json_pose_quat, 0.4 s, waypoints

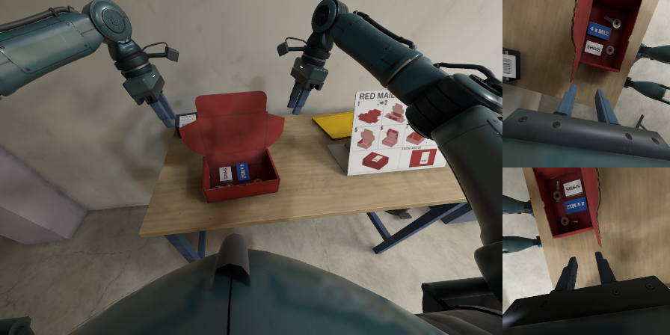R 588 -180 254, -4 22 -97, 100 10 -2, 34. L 551 184 254, 1 -22 -98, -99 -11 1, 35. Base. Head -5 46. Camera 109 -7 496, 69 -6 -72, -9 -100 0
{"right": {"position": [0.588, -0.180, 0.254], "rotation": [0.090, -0.668, -0.735, -0.069], "gripper": 0.034}, "left": {"position": [0.551, 0.184, 0.254], "rotation": [0.077, 0.743, -0.661, 0.076], "gripper": 0.035}, "base": [0.000, 0.000, 0.000], "head": [-0.086, 0.803]}

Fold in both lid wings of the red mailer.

{"right": {"position": [0.620, -0.153, 0.207], "rotation": [0.089, -0.672, -0.733, -0.065]}, "left": {"position": [0.587, 0.167, 0.208], "rotation": [0.073, 0.743, -0.661, 0.074]}}
